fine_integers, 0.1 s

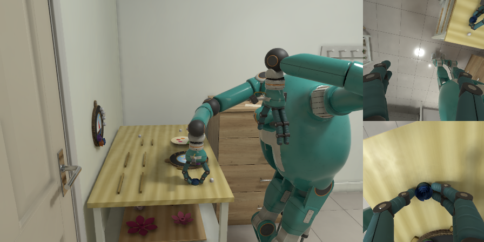R 486 47 20, 0 0 -100, 94 -34 0, 32, tips 0 -25 146, 12 24 147, -12 24 147. L 307 321 314, -1 0 -100, 0 -100 0, 126, tips 0 75 145, 12 -74 147, -12 -74 147. Base. Camera 786 1139 619, -20 -94 -28, -98 21 0
48625,4673,1976,25708,17978,22,3178,0,-2483,14575,1152,2363,14667,-1151,2447,14697,30721,32131,31400,-31408,-53,162,12610,0,7514,14544,1151,-7405,14655,-1152,-7405,14655,0,0,0

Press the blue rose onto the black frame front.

48625,4675,1960,25718,17962,34,1500,0,-1508,14282,1151,1876,14516,-1152,1677,14493,30735,32145,31381,-31408,-53,165,12610,0,7515,14544,1152,-7405,14655,-1152,-7405,14655,10,10,2
